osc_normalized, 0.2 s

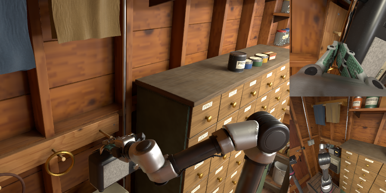R 691 156 348, 94 -10 -34, -34 0 -94, 11. Camera -9 678 924, 65 -65 -39, -70 -71 3

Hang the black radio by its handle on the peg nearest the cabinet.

[0.096, -0.002, 0.014, 0.000, 0.000, 0.000, 1.00]
